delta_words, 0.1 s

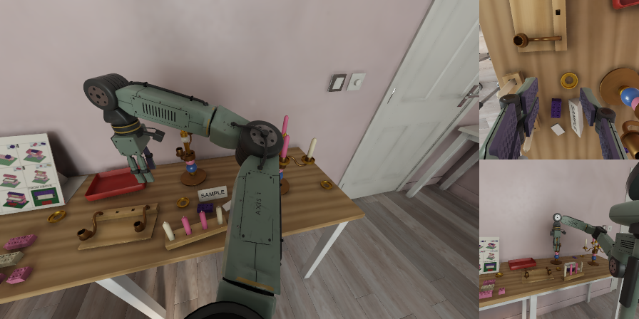R -296 338 396, 0 100 3, -11 -3 99, 52. Base. Camera 561, 0 59 80, 100 0 0

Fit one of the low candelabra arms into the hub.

R left 16 down 38 near 30 ccw 1 B500500500
